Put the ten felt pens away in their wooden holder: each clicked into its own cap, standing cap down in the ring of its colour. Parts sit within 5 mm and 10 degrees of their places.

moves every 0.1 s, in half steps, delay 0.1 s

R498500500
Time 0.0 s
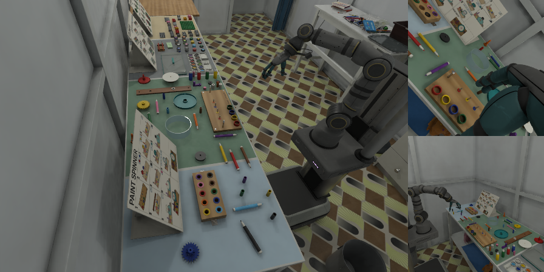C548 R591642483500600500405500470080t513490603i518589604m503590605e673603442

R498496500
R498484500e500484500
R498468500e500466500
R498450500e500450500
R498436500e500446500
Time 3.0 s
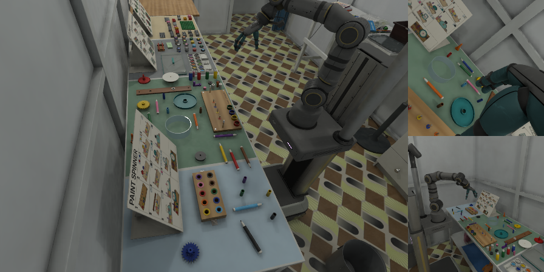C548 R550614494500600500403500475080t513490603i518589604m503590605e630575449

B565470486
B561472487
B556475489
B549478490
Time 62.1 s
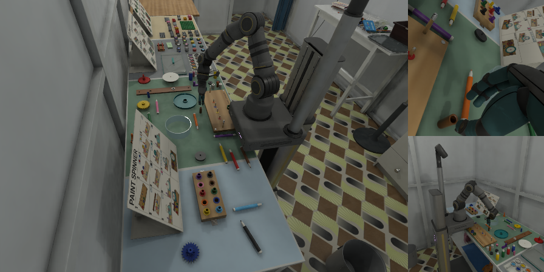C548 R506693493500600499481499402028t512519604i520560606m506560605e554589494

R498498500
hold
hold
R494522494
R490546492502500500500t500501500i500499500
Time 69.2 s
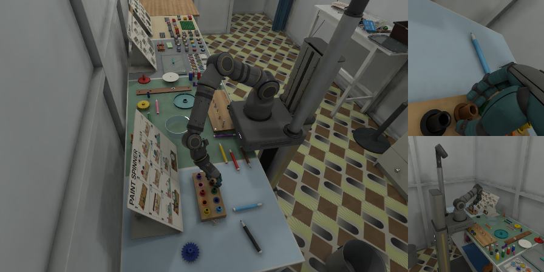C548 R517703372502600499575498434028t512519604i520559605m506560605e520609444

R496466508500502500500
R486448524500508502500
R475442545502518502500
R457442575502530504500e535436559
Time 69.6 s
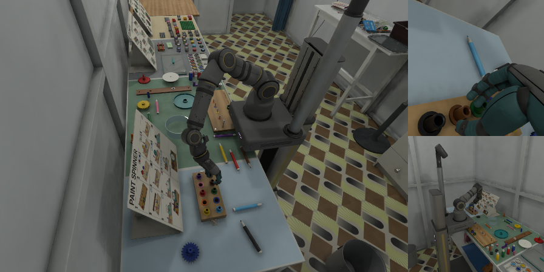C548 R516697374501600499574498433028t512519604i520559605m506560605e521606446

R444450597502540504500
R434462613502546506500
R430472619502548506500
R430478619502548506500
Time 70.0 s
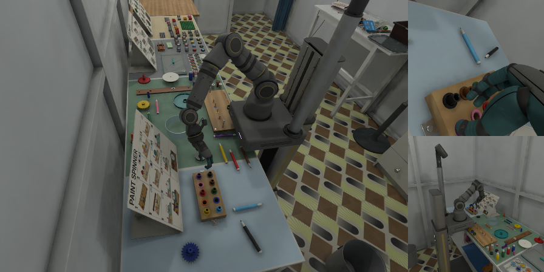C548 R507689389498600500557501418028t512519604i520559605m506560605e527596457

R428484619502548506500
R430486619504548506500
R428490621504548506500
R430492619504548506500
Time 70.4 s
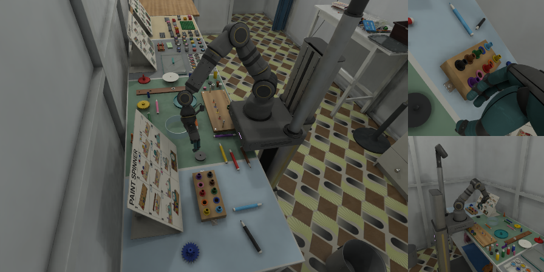C548 R495686409495600502531504405028t512519604i520559605m506560605e534590467

R430494619502548506500
R430496619502548506500
R428496619502548506500
R428496619504550506500
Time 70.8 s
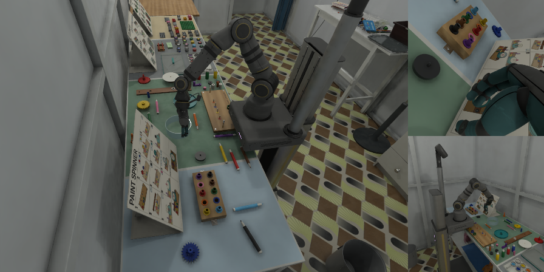C548 R483685429492600505504505400028t512519604i520559605m506560605e539588474

R430498619504550506500
R428498619504550508500
R430500619502548508500
R428500617502548508500
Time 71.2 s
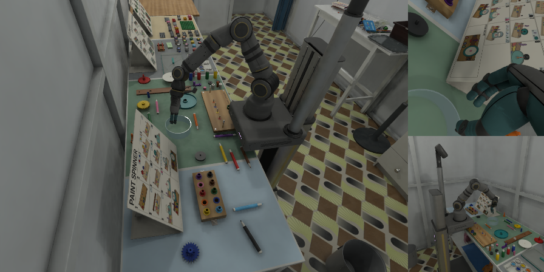C548 R471685450491599509475507403028t512519604i520559605m506560605e540588479

R428502619502548508500
R428502619502548506500
R430504619504550506500
R430504617504550508500
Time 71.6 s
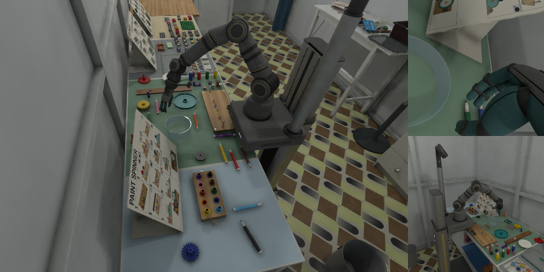C548 R459685470490599513449506414028t512519604i520559605m506560605e538591484

R430506617504550508500
R428506617502548508500
R428508617502548508500
R428508617504548508500
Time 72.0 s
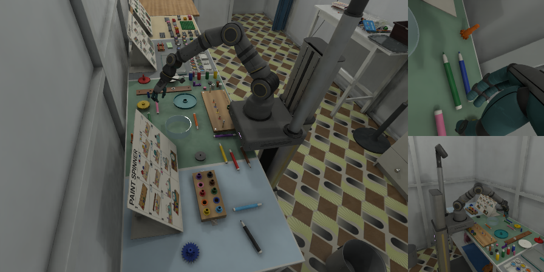C548 R447686490491598517426505432028t512519604i520559605m506560605e534596487

R428510615504550508500
R428512615504548508500
R430514611502548508500
R438516599502542506500
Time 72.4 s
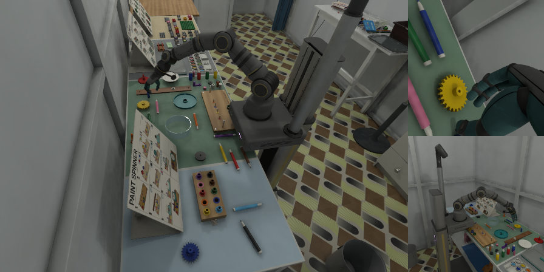C548 R435688510493598521410503456028t512519604i520559605m506560605e528605489

R450516581502534506500
R463520557504524504500
R475522537504516504500
R486516518
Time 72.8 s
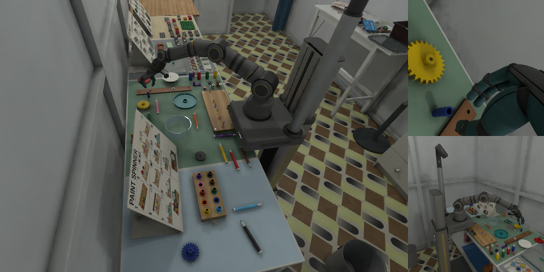C548 R428691523495597523403501474028t512519604i520559605m506560605e521617490

R494508508
hold
hold
hold
R494510496498500500500
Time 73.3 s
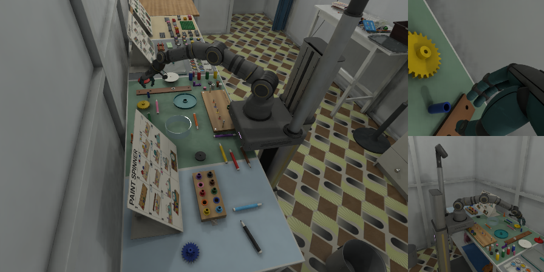C548 R426693525495597524403500476028t512519604i520559605m506560605e520621490

R490520494
R488532492
R490538492t500501500i500499500m500498500
R494544494500502502500t501504500i500498500
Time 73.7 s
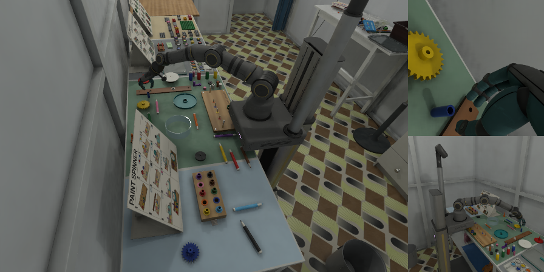C548 R425696524495597523403500476028t512519604i520559605m506560605e519624490

R498548496t500502500
R500542498t500504500i500495500m500495500
R500532500500500500500t500504500i500495500
R500518502i500495500m500495500
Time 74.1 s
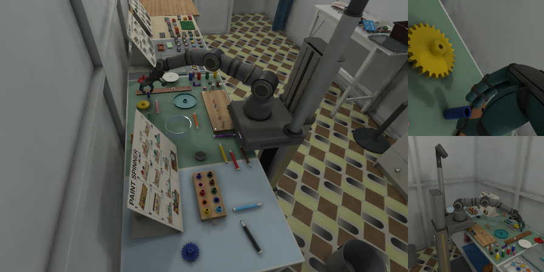C548 R424704523494597523403500477020t512523604i520556605m506556605e518629490

Rt500504500i500495500m500495500
Rt500503500i500495500m500495500
R500498500t500504500i500495500m500495500
Rt500502500i500494500m500495500
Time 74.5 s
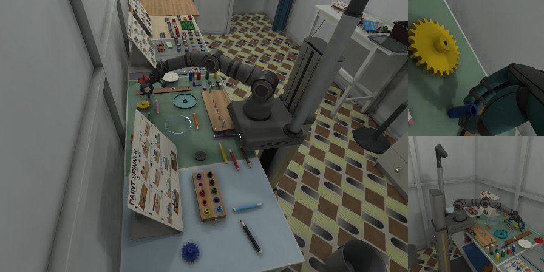C548 R424706524494597523403500477011t513526604i520550606m506550605e517631490

Rt500501500i500498500m500499500
Rt501505499i500498499m500499499
Rt501510497i499497498m499497498
R500490498t501512496i499495498m499496498
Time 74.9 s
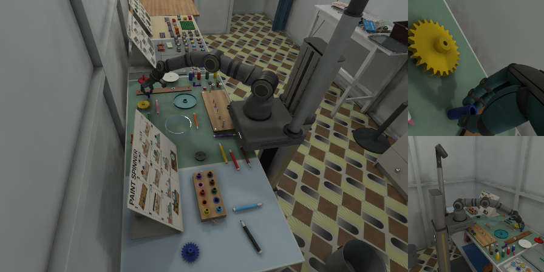C548 R424706524494597523403500477009t513526605i520548606m506549605e517630490

R502474496
R508456486500494500500t501511497i499493498m500494498
R519444466500488500500t501510497
R535442441500478500500i498492497
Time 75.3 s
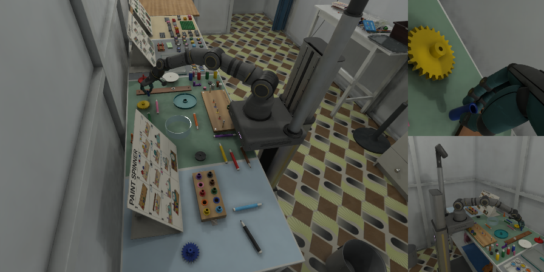C548 R425701522494597523403500476007t513529604i521549606m505548605e518627490

R550446415500470500500e540394489
R562454395500462498500e548398491
R568464383500458498500
R570470377500456498500
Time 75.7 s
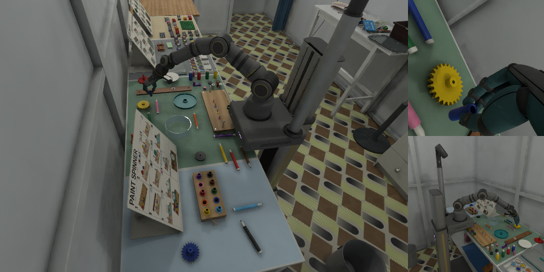C548 R433693509490597522409500460007t512528604i520548606m505547605e524611489

R572478375498456498500
R572480373498456498500
R573484373498456498500
R574486375500454500500
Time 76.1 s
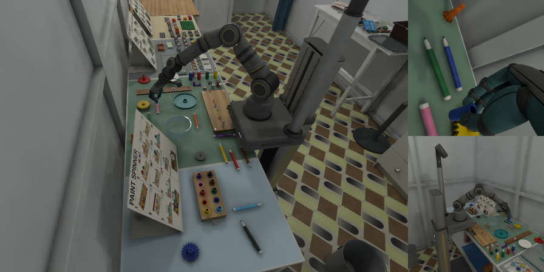C548 R445689488485597519421500438007t512528604i520548606m505547605e533599489

R574488375500454500500
R572490375498454500500
R572492373498454498500
R572492373498454498500
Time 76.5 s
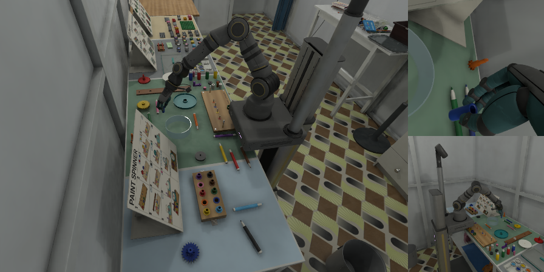C548 R457687466480597515440500420007t512528604i520548606m505547605e540592488

R572492375500454498500
R572494375500456498500e511482474
R572496377500456498500e505484472
R572496375498456500500e501488472
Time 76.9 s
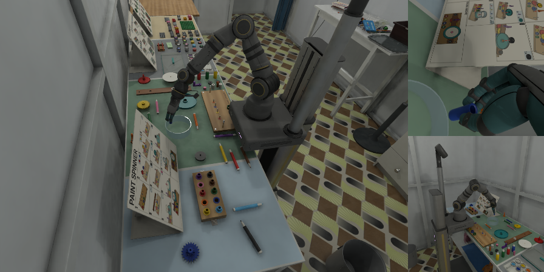C548 R469685445477597510463500407007t512528604i520548606m505547605e543589485

R572496375498454500500
R572496375498456500500
R570498377500456500500
R572498377500456498500
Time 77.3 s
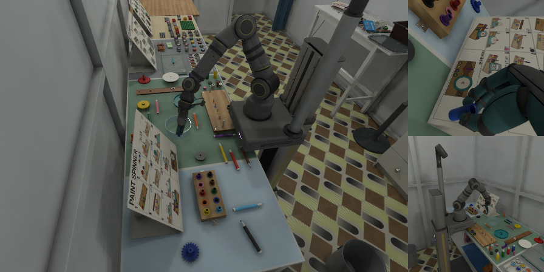C548 R481685424476597503488500401007t512528604i520548606m505547605e543587480

R570500377500454498500
R572500375500454498500
R570500375498456500500
R570500375498456500500
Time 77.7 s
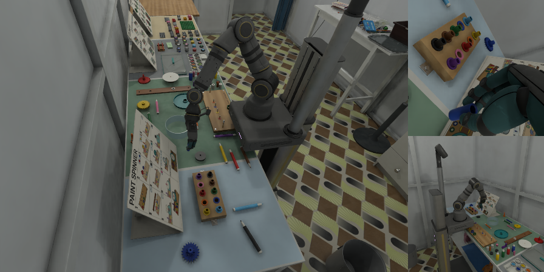C548 R493685403476597497514501401007t512528604i520548606m505547605e539587473

R570502377498456500500
R570504377500456500500
R572506377500456500500
R572506377500456500500
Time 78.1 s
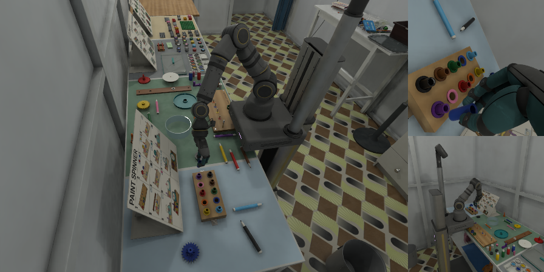C548 R504686381478597491539500408007t512528604i520548606m505547605e534590463

R570508379498456500500
R564510389498460500500
R554512405498466500500
R543514427500474500500
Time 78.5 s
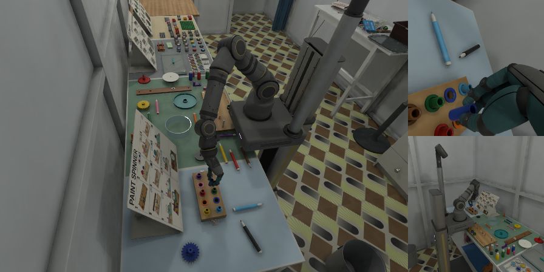C548 R516687361481597486560500420007t512528604i520548606m505547605e529595449

R529518449500482500500
R517516470500488500500
hold
R502504496498498500500
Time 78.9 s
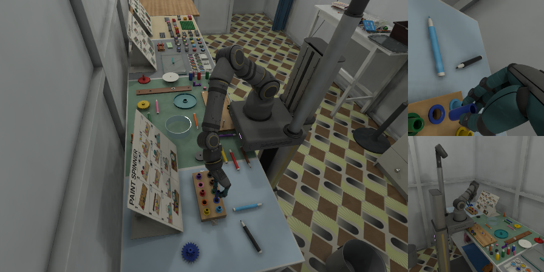C548 R521690352482597484569501427007t512528604i520548606m505547605e527600440

hold
hold
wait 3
R498498504
hold
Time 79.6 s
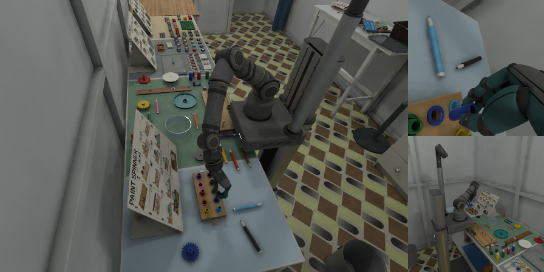C548 R521691352482597483569500427007t512528604i520548606m505547605e527601439

R498498504
hold
hold
R498506502504500492500
R496516502508500484500e492520484
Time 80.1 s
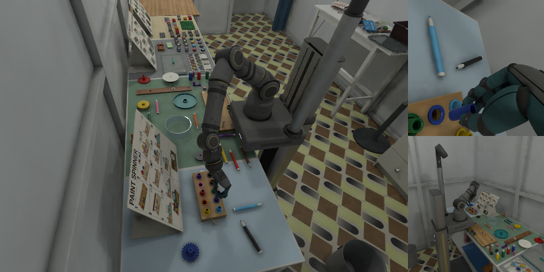C548 R521690352482597483569500427007t512528604i520548606m505547605e527601440

R494526502508500480500t503511497
R496532502508500482500
R498536502
R498538502
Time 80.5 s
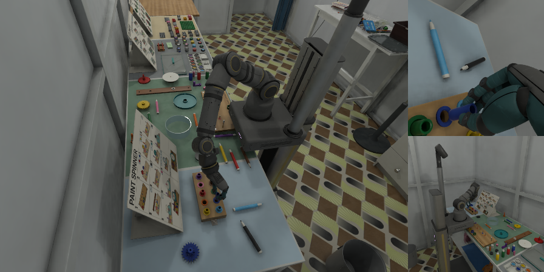C548 R521695352493599488569496427007t513528604i520548606m505547605e525605437

R500536502
R500534502
R500526502
R500516502t500508497i499494498m500497498
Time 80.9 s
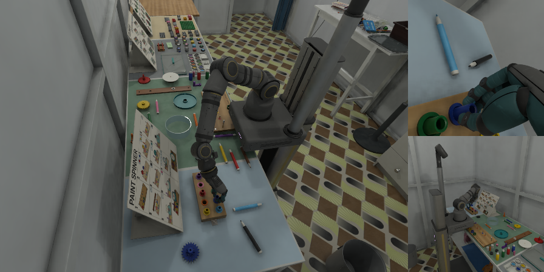C548 R521701352494599488569496427007t514528605i520548606m505547605e523609436

Rt500503499i500498499m500499499
R498502502t500499500i500501500m500501500
Ri500502500m500501500
Rt501498500i499502500m500502500
